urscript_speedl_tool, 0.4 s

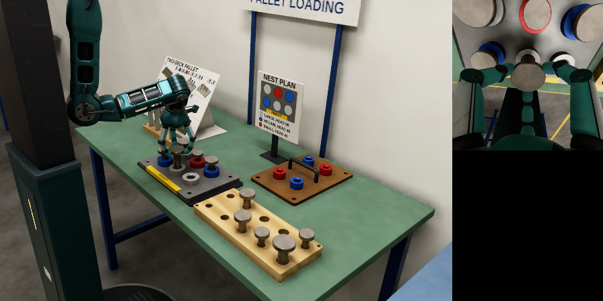R -160 579 1170, 0 100 0, 29 0 -96, 49, tips 0 -32 152, 29 17 152, -28 16 152. Base. Camera 1511, 1 45 90, 100 -1 0

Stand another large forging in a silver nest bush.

speedl(in_tool([-0.001, 0.002, 0.052, 0.00, 0.00, 0.00]), a=5)
rq_move(196)
set_thumb([0.000, 0.000, 0.000])
set_index([0.000, 0.000, 0.000])
set_middle([0.000, 0.000, 0.000])
set_base([0.000, 0.000, 0.000])
